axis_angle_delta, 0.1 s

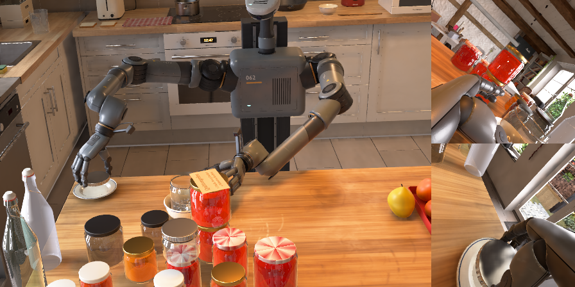R 579 -583 57, 0 -1 -100, 67 -74 0, 77, tips 16 2 124, 28 95 125, 6 96 125, -17 92 121. L 711 -222 103, 39 -91 -13, -92 -37 -10, 96, tips 16 13 122, 29 -106 124, 6 -107 125, -18 -107 121. Camera 2185 -159 910, -91 -2 -42, -1 100 -4

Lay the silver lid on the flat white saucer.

right position: -0.2 -0.3 -1.1; rotation: 0.30 0.65 -0.70 0.7; gripper: 6.2; thumb: 0.4 3.7 -0.3; index: -0.2 -2.4 0.0; middle: 0.0 -1.2 -0.1; ring: 0.0 0.0 0.0
left position: -1.8 2.4 2.0; rotation: -0.33 -0.27 -0.90 0.3; thumb: 0.0 0.0 0.0; index: 0.0 0.0 0.0; middle: 0.0 0.0 0.0; ring: -0.1 0.0 0.0
